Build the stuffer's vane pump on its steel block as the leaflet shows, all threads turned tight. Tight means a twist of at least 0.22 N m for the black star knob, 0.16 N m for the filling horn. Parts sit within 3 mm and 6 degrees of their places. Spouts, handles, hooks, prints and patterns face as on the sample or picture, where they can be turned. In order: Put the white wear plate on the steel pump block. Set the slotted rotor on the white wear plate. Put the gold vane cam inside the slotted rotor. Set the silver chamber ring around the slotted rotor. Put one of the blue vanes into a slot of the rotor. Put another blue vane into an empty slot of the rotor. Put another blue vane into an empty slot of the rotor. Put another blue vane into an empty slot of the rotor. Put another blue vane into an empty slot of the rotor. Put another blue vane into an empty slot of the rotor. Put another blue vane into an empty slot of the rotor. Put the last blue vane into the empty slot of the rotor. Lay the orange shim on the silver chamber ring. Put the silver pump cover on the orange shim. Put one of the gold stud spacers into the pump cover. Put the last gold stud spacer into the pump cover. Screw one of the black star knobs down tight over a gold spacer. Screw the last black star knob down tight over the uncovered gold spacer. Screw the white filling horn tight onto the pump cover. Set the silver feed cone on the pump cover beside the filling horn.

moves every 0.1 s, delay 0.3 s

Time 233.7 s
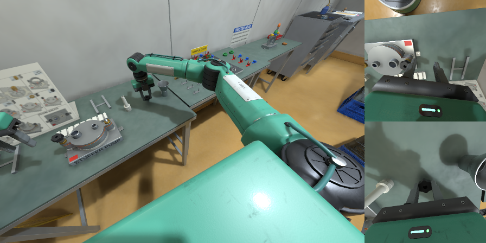C550 R448621393500600499586501551032e535563362 L369592297500600500408500461046e347554208

R476478459500486500500
R476482458500486500500
R475480459499487500500
R476480458499487500500e474490491 Le501500503
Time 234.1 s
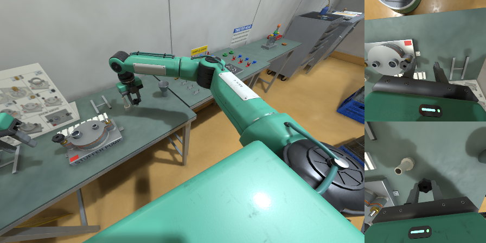C550 R437614376500600498574501567032e529559360 L369593297500600501408500461046e347554208

R476479459500487501500e474488490
R476479458500487501500e472489488 Le501504503
R477480460500487500500
R480487465500488500500
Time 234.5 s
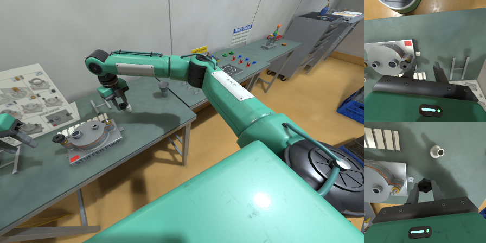C550 R427606359500600498560502580032e519555357 L369593297500600500408500461046e347553208

R486493477500491500500
R495505488500494500500
R500507497
hold
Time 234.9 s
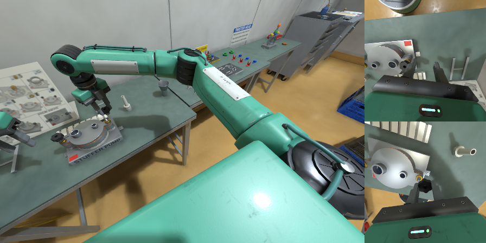C550 R417597343500600498544502590032e509550352 L369591297500600500408500461046e347553208

hold
hold
hold
R502499499
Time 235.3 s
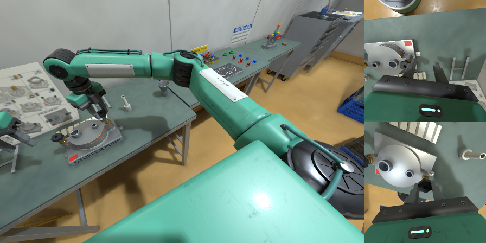C550 R415599340500600498539502592032e507551351 L369592297500600500408500461046e347553208

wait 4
R502500500
R503500500499500500500
R503501500
R502502500
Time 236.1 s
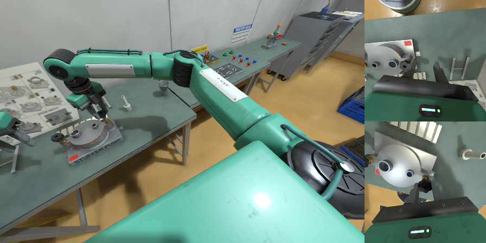C550 R415599340500600498539502592032e507551351 L369592297500600500408500461046e347553208

R501504500
R501505500
R501505499
R502505499
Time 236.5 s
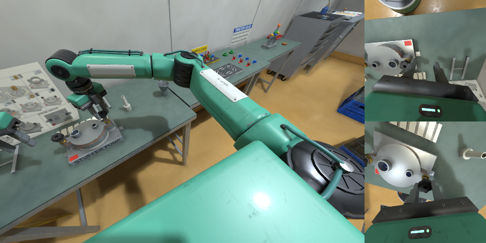C550 R415600340500600497539503592032e507552351 L369592297500600500408500461046e347553208

R502505499
R502505500
R501503500
hold
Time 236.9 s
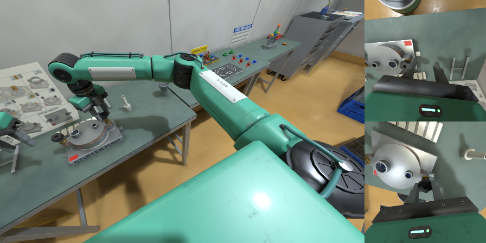C550 R415602340500600497539502592032e507553351 L369592297500600500408500461046e347553208

hold
hold
R502501500501516500500e498499499
R502501500501533501500
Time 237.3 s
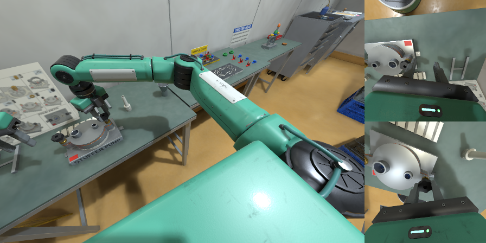C550 R415603340500600497539503592032e507554352 L369591297500600501408500461046e347553208

R502501500501547501500
R502501500501555500500e499500500
R502501500501559500500
R502501500501560500500
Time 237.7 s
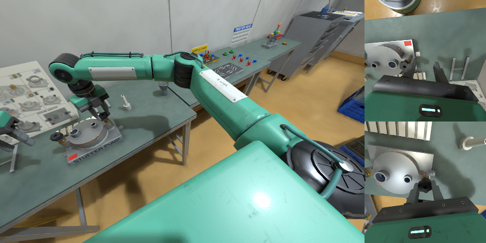C550 R415602340500600497564502576032e507552352 L369590297500600501408501461046e347553208

R502501500501560500500
R502501500501560500500e498499499 Le500501501
R502501500501559500500
R503501500501560500500e498499499
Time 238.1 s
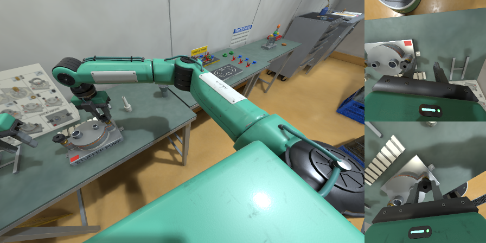C550 R415605340499600498600501503032e507555352 L369593297500600501408500461046e347553208

R503501500501560500500
R503501500500560500500e497501499
R503501500500559500500
R503501500500560500500e498500499
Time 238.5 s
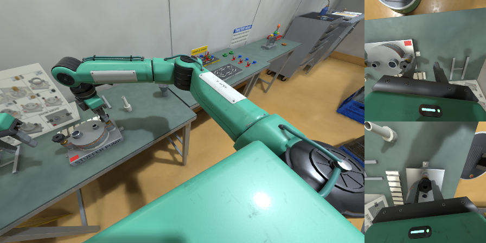C550 R415604340499600498569499427032e507555352 L369592297500600501408500461046e347553208

R503501500500560500500
R503501499500560500500
R503501499500560500500e498500499
R503501499500560500500
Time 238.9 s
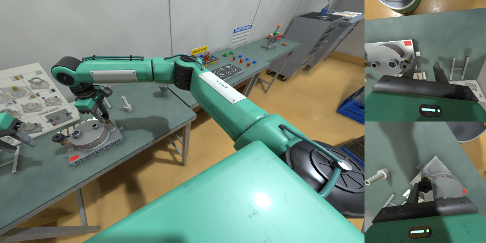C550 R415604340499600498491498400032e507554352 L370592297500600500408500461046e347553208

R503501499500559500500
R503501499500560500500
R503501499500560500500e497502499
R503501499500560500500
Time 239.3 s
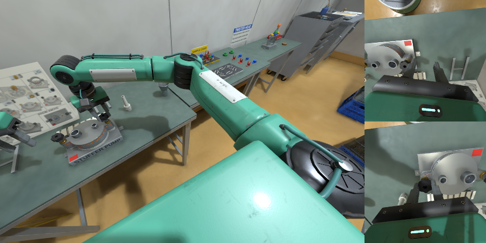C550 R415604340500600498419498441032e507553352 L370591297500600500408500461046e347553208

R503501499500559500500e499501500
R502501499500559500500 Le500503502
R502501499500560500500e499500499
R502501499500557500500
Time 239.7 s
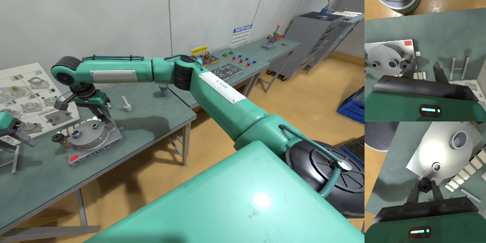C550 R415604340500600498402500522032e507555352 L369592297500600501408500461046e347553208

R502501499500542500500
R502501499500526500500
R502501499500512500500
hold
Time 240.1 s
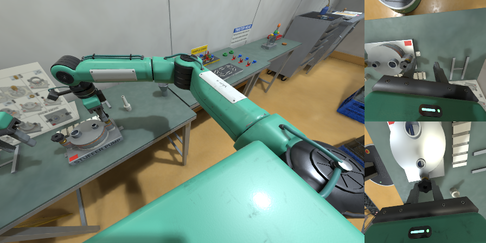C550 R415604340500600498448502586032e507554352 L369591297500600501408500461046e347553208

hold
R501499500500500500500
hold
hold
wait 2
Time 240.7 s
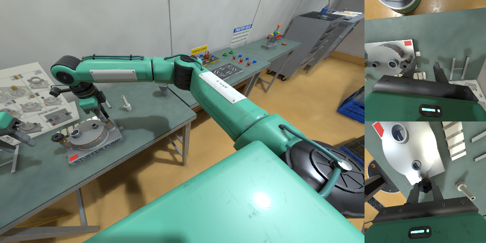C550 R415604340500600497463502593032e507554352 L369592297500600501408500461046e347553208

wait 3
R501499500500500500512
hold
hold
R502499499500489501500
R502500498500473501500
R502501499500457500500
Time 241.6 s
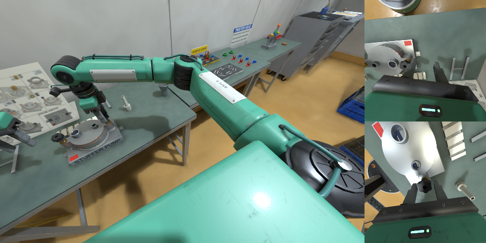C550 R415604340500600497463503593044e507554351 L369592297500600500408500461046e347553208

R502501499500447500500e498500499
R501500499500441500500
R501499499500439500500
R502499500500438500500e497500499 Le500501501
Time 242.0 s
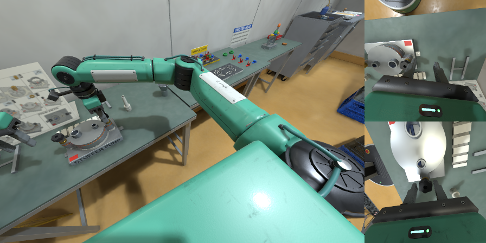C550 R415604340500600497434502575044e507555352 L369592297500600501408500461046e347553208

R502499500500439500500
R502499500500439500500
R501499499500438500500e498500499 Le500501501
R501499499500439500500
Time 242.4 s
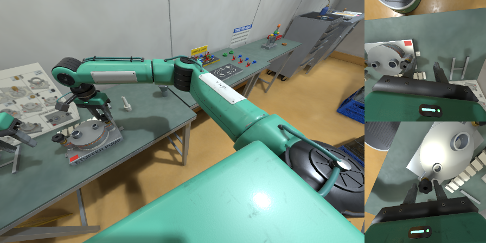C550 R415605340500600497400500499044e507556352 L369592297500600501408500461046e347554208

R501499499500439500500
R502499500500439500500e498500499
R502499500500439500500
R501499500500438500500
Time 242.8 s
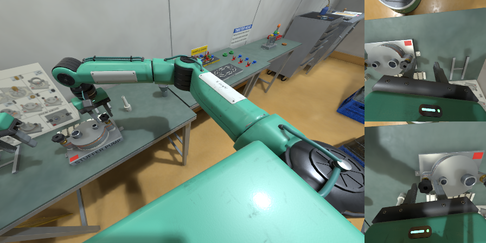C550 R415605340500600498437498423044e507555352 L369592297500600501408500461046e347554208

R501499499500439500500e499500499
R501499499500439500500
R502499500500439500500
R501499500500438500500e499500499
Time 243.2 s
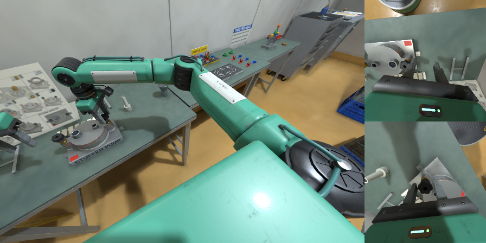C550 R415605340500600498519498402044e507555352 L369592297500600500408500461046e347554208

R501499500500439500500
R501499499500439500500
R502499499500439500500
R502499499500439500500
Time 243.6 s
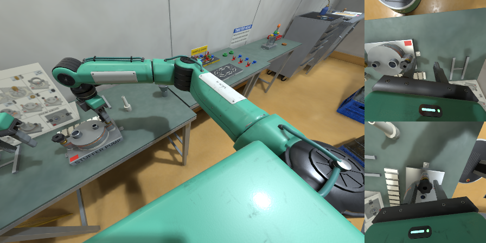C550 R415605340500600498588499452044e507555352 L369592297500600501408500461046e347554208

R502499500500439500500e499498499
R501499500500450500500
R501498500500467501460
R501498499500483501460
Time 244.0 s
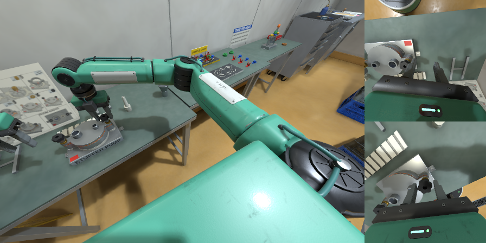C550 R415605340500600498593501536044e507556352 L369592297500600500408500461046e347554208

R502499499500494500460
R502499500500499500500
hold
R502499500500511500500
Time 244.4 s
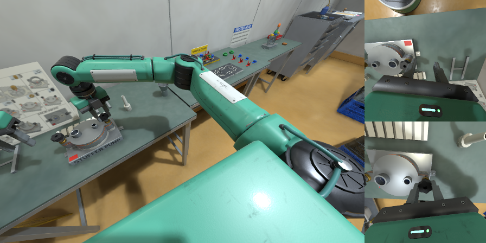C550 R415604340499600498562502578032e508554352 L369591297500600501408500461046e347553208

R502499500500527500500e498499499
R502499500500542500500
R502500500500554500500
R502500500500560500500e498500499 Le500501501
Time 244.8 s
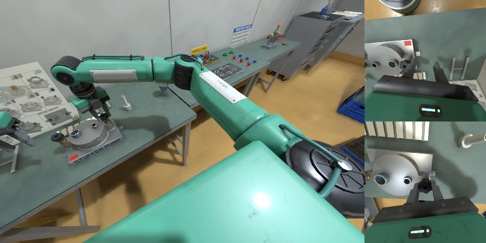C550 R415604340499600498565502576032e508554352 L369591297500600501408500461046e347553208

R502500500500561500500
R502500500500561500500
R502500500500561500500e499501499
R502499500501561500500
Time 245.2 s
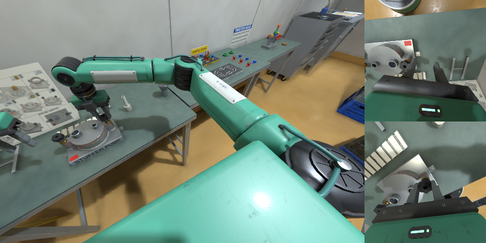C550 R415605340499600498599501515032e507555352 L369592297500600501408500461046e347554208

R502499500501561500500
R503499500501561500500e499501499
R503499500501562500500
R503499500501562500500e498500499
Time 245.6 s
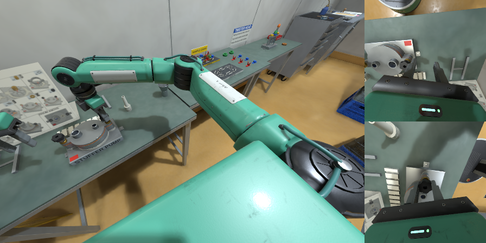C550 R415605340500600498575499434032e507555352 L369592297500600500408500461046e347554208

R503499500501561500500
R503499499501561500500e499499499
R503499499501562500500
R503499499501561500500
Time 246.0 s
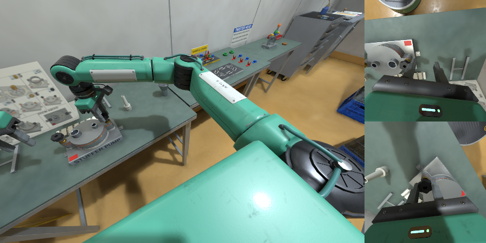C550 R415604340500600498497498400032e507555351 L370591297500600501408501461046e348553208

R503499499500561500500e497501499
R503499499500561500500
R503499499500561500500e498499499
R502499499500561500500
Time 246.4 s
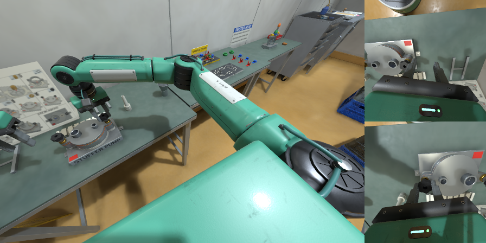C550 R415604340500600498421498438032e508555351 L370591297500600500408500461046e348553208

R502499499500561500500
R502499499500561500500e498500499
R502499499500561500500
R502499499500550500500
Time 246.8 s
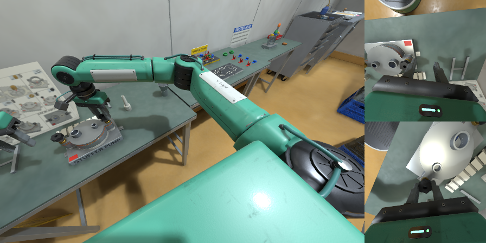C550 R415604340500600498402500521032e508554352 L370591297500600500408500461046e348553208

R502499499500533500500
R502499499500517500500
hold
hold
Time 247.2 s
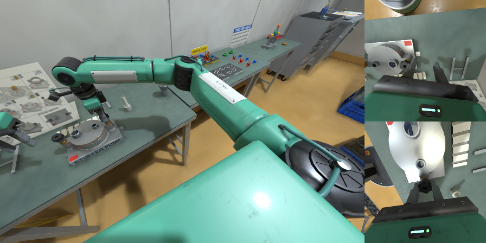C550 R415605340499600497449502586032e507555352 L369592297500600500408500461046e347554208

R502499499500500500512
hold
hold
hold
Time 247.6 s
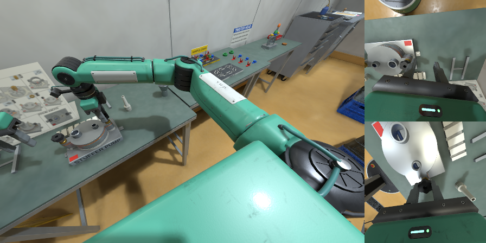C550 R415605340499600498462502592032e507556352 L369592297500600500408500461046e347554208

hold
R501499500500490500500
R501499499500474500500e499499499
R502499499500457500500
R502499500500446500500
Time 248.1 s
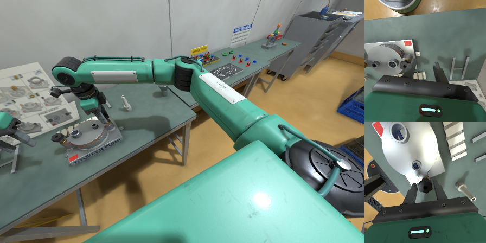C550 R415605340500600497462502593044e507556352 L369592297500600501408500461046e347554208

R502500500500441500500e498499499 Le500501501
R501499500500439500500
R501498500500439500500
R501498499500438500500e498500499 Le500501501
